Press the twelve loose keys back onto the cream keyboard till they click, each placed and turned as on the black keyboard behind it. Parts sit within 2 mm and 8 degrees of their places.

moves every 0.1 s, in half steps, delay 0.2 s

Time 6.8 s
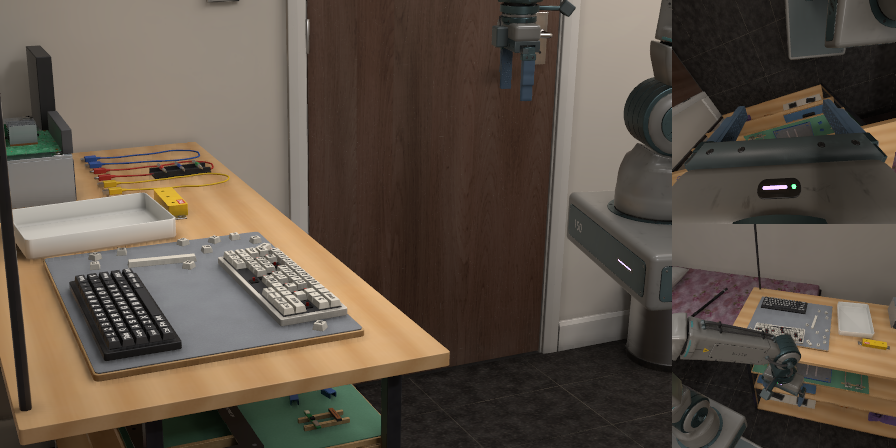C518 R585603731501600499516499401110e649505684

hold
B501500496
B504500487
B508500473
B512500459
R500500502 B515499447
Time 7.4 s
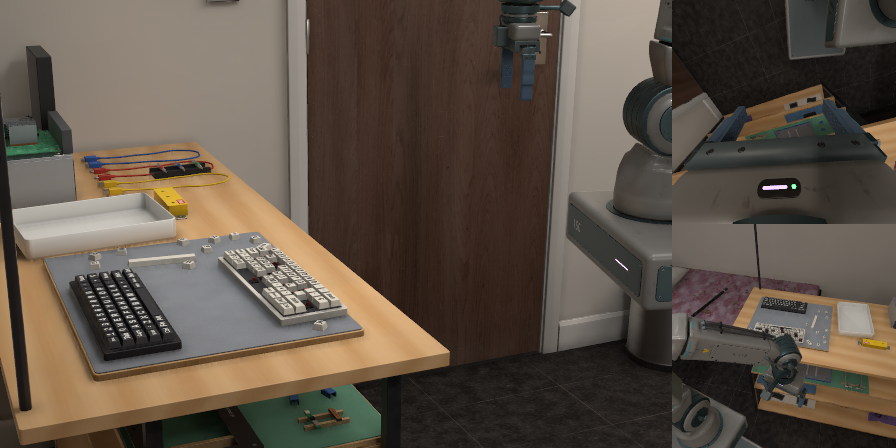C518 R586602734500600499511499401110e647505684

B518499438
B520499432
B521499428
B522498424
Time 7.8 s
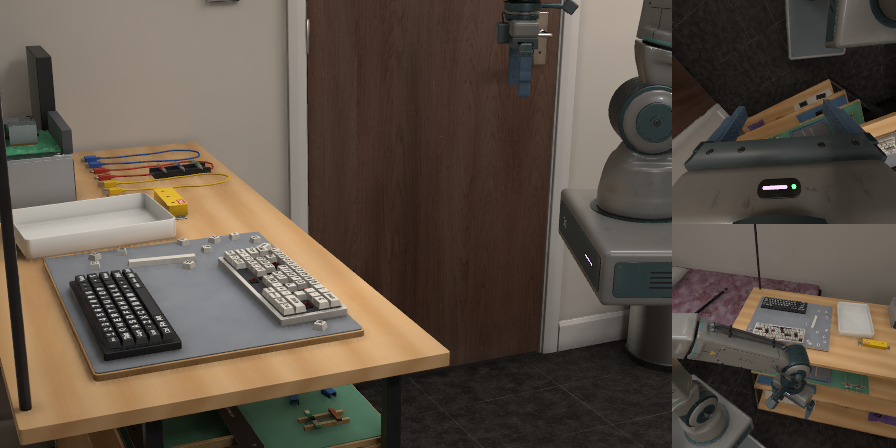C518 R589602745500600499492499400110e641505685

B522498423
B521498426
B520498432
B518499439
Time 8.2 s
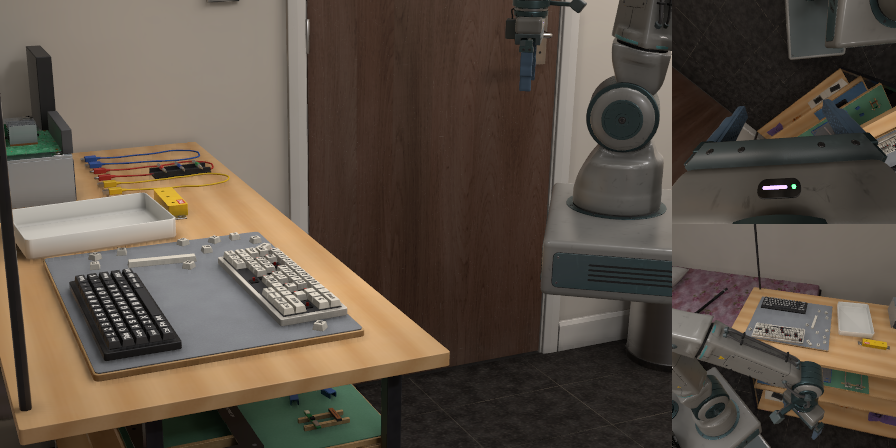C518 R596603756500600499472499404110e633505687

B516499449
B512499460
B508499471
B505499484
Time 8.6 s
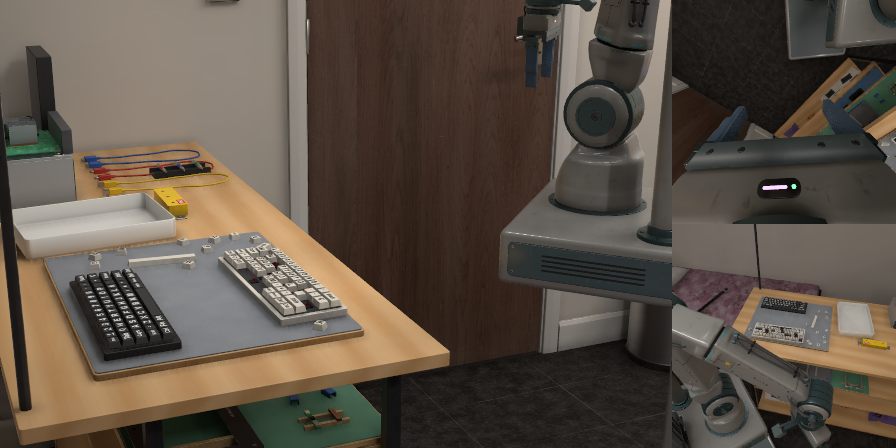C518 R603603764500600499456499410110e628505689

R500500498 B502499497
R498500500 B503500509
B506500521
B509500532
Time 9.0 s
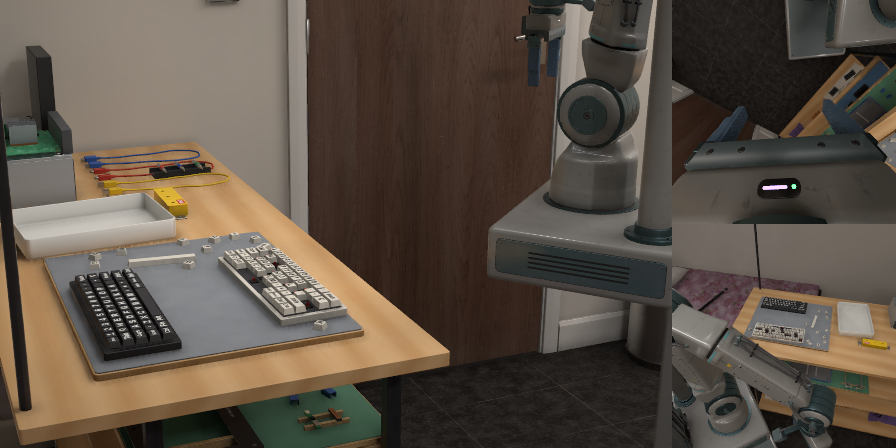C518 R602602765500600499456499410110e626505690

B512500542
R498500498 B516500551
B519501559
B521501567
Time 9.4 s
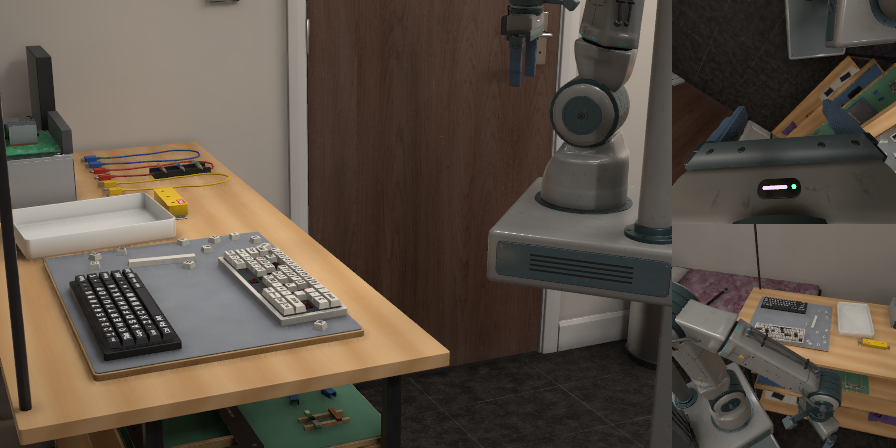C518 R589602764500600499466499406110e621505692

B522501573
B523501578
B525502582
B526502584
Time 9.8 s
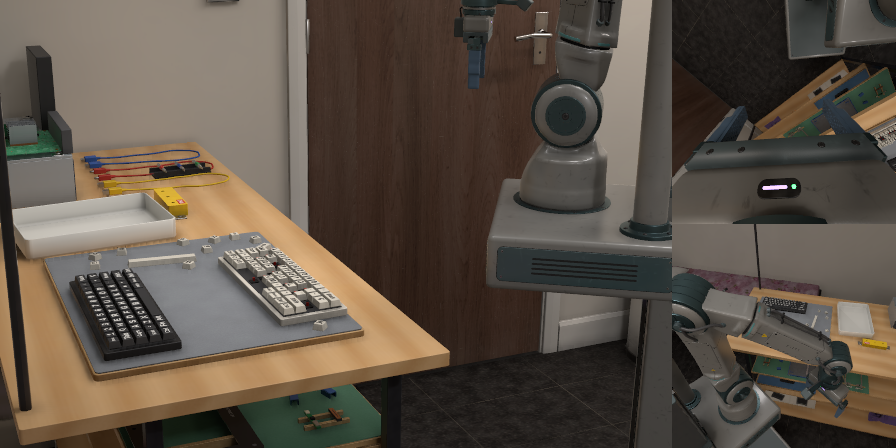C518 R560603756500600499488499401110e610505694

B525502584
B524502582
B524502578
B523502573
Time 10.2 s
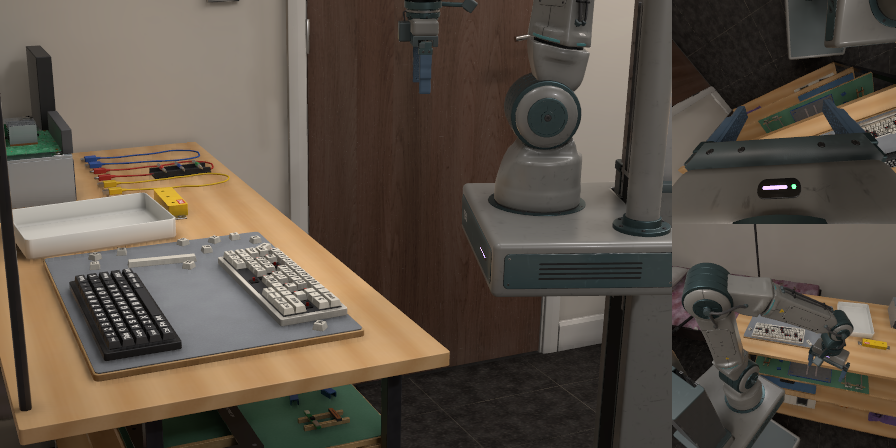C518 R537603744500600499510499401110e598505694

B521502567
B518502560
B516501550
B513501540
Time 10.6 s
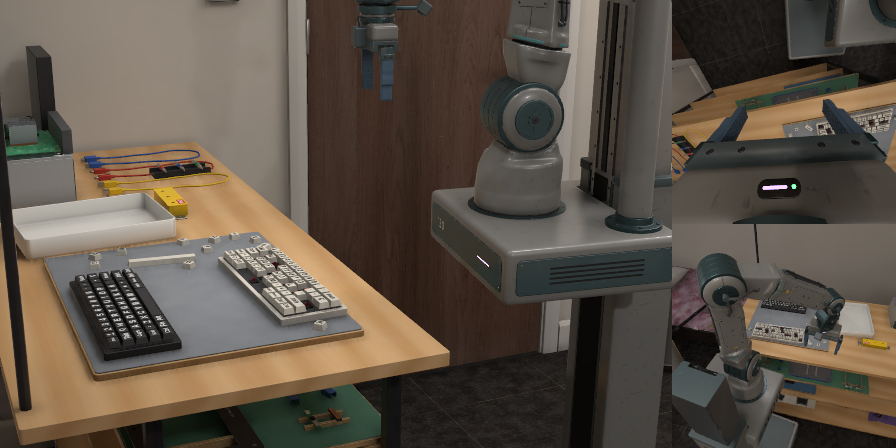C518 R518603728501600499530499405110e588505691

B510501530
B506501520
R502500502 B503501509
hold
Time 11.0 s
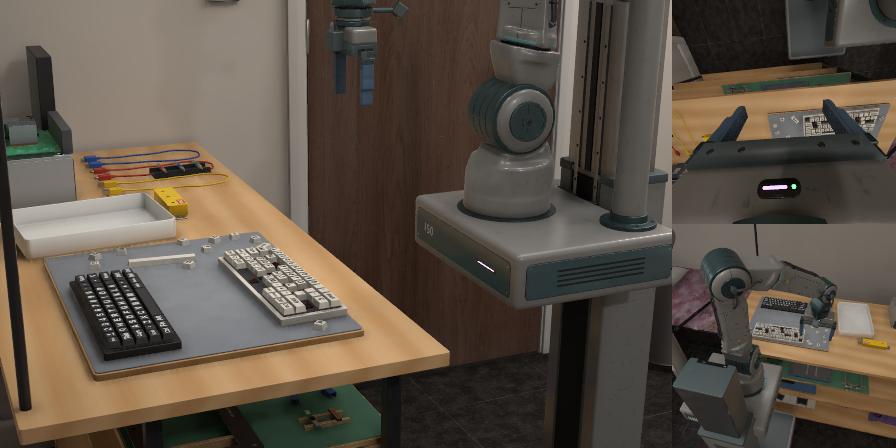C518 R510603718501600499539499408110e583505689

hold
hold
hold
R483498490500494500460 B500500500
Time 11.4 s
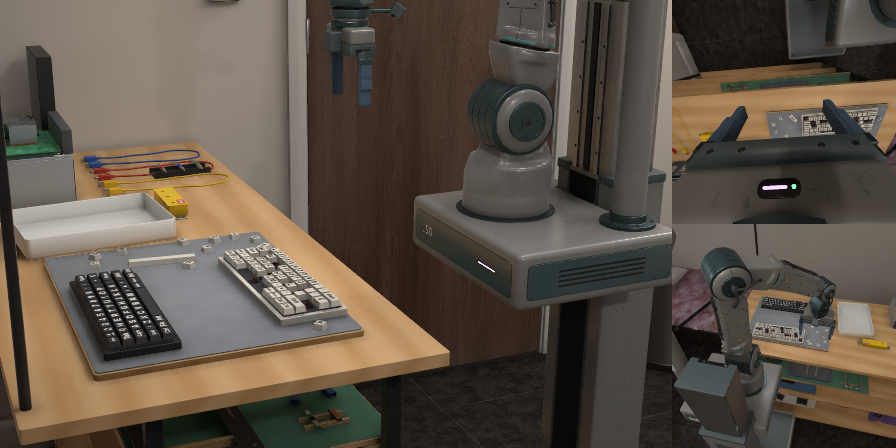C518 R510603718501600499540499408110e583505689

R465500477500488500460
R440510464500482500460
R424522451500476500460
R411530441500472500465
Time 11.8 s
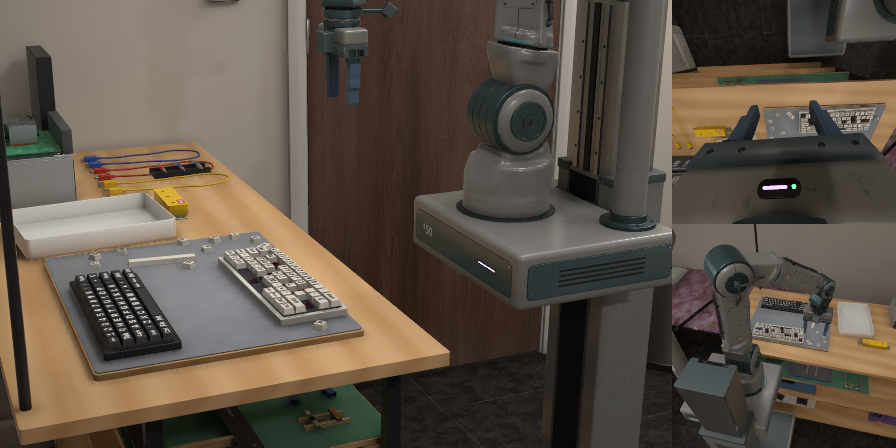C518 R503603714501600499547499412062e576505686

R403536438500470500500
R401542438500468502500
R401546438500468502500
R404550436500468502500
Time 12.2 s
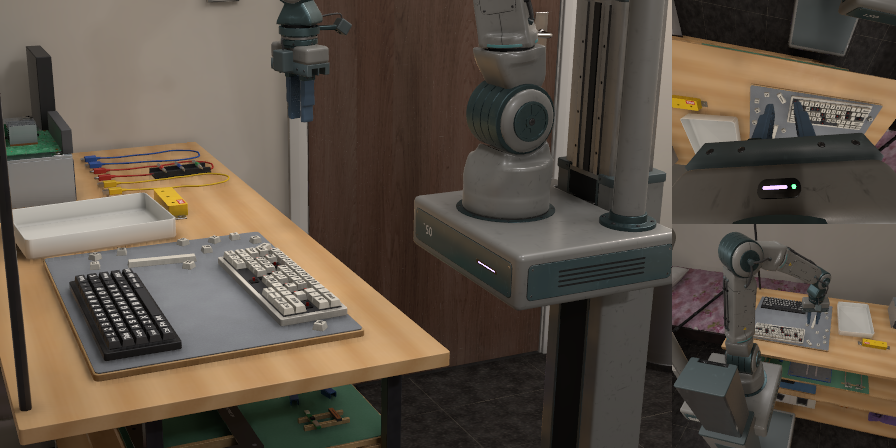C518 R480612698501600499568499426027e553507675

R402554436500468502500
R401560438500468502500
R401562438500468502500
R409562443500470502500
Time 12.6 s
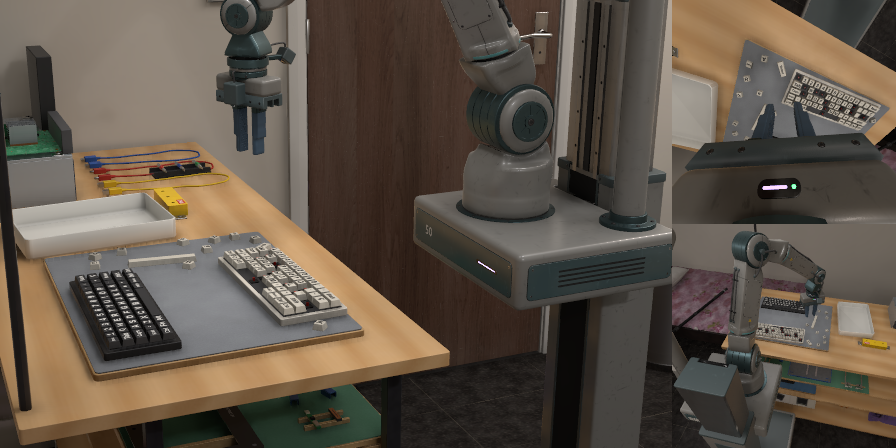C518 R462623686501600500582499442027e532516665

R420558449500474502500
R440548464500482502500
R463538477500488502500e462534483
R481520489500494502500e482518487
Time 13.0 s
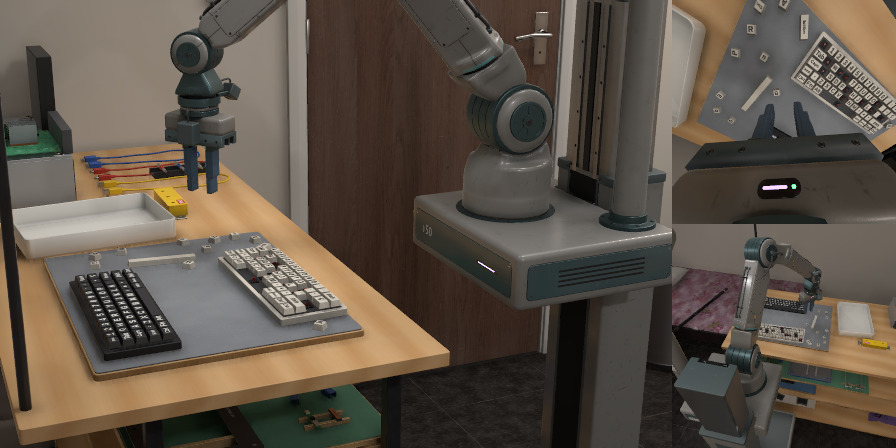C518 R445636675501600500591499459027e516527660

Re494506497
hold
hold
R500500500
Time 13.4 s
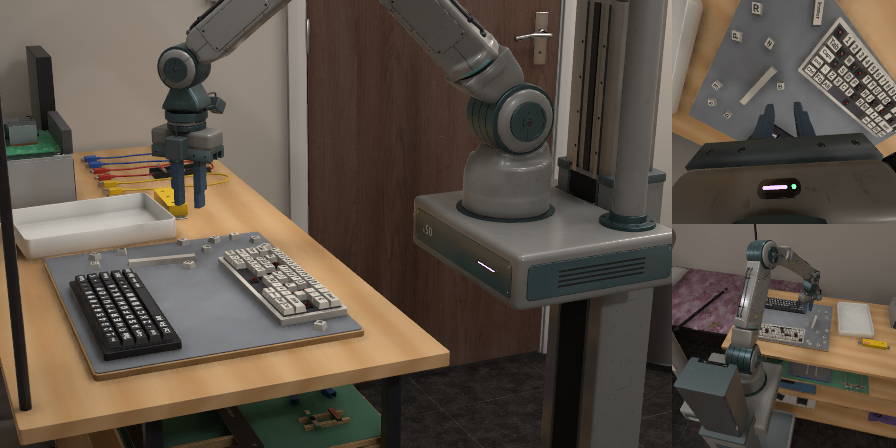C518 R443638673500600500592500461027e514529658

hold
R500510500
R498526502
R494554501
R488586500500502500500
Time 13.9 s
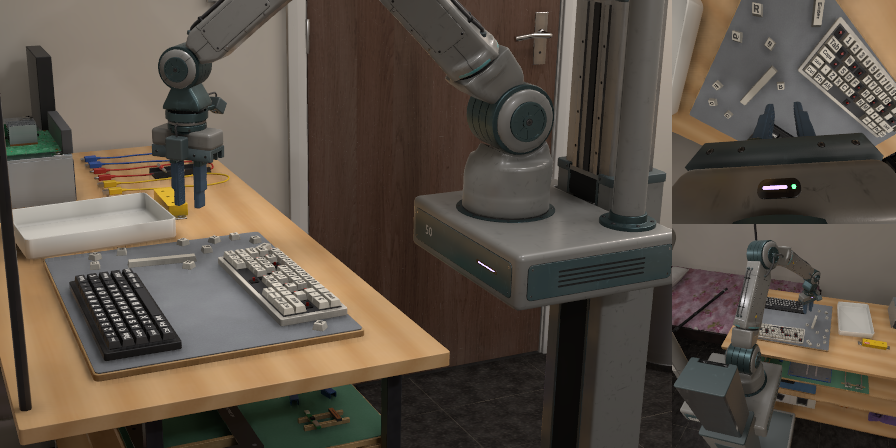C518 R443641673500600500592500461027e512530658

R488590500
R492564501
R498532500
R500512500
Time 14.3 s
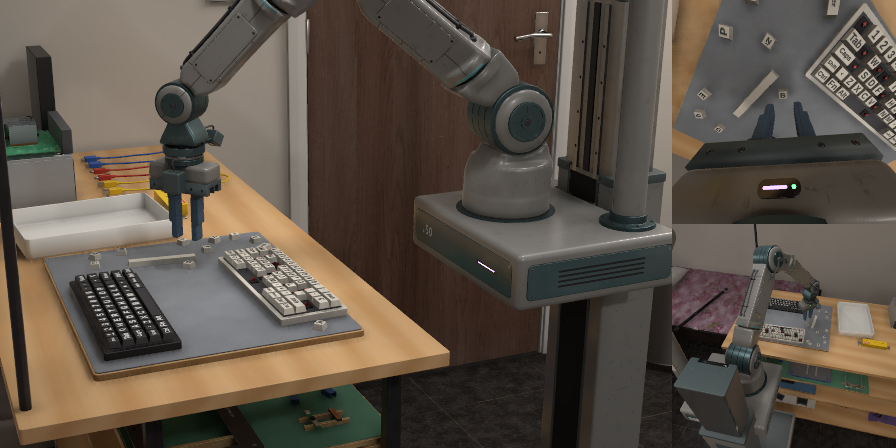C518 R441658673500600500592500460027e504539658

hold
hold
hold
R500514498500502500500
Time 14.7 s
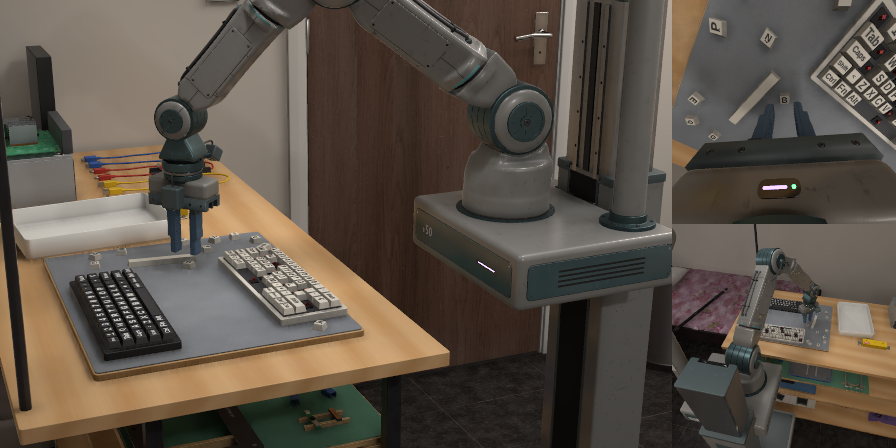C518 R441659673500600500592500460027e503540659

R500528498500504500500
R500530500
R500522500500502500500
R502514500
